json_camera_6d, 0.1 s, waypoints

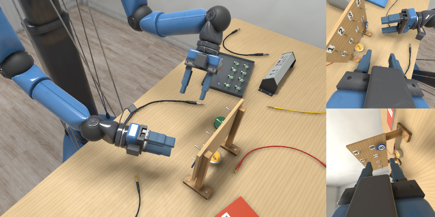R 16 112 698, 97 24 2, -15 55 82, 52. L 90 -48 731, -30 94 17, -90 -34 28, 52. Base. Camera 1572, 0 -65 -76
{"right": {"position": [0.016, 0.112, 0.698], "rotation": [-0.189, 0.798, -0.573, -0.152, 0.553, 0.820], "gripper": 0.052}, "left": {"position": [0.090, -0.048, 0.731], "rotation": [-0.325, 0.068, -0.943, -0.898, -0.336, 0.285], "gripper": 0.052}, "base": [0.000, 0.000, 0.000]}

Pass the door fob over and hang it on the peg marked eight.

{"done": true}
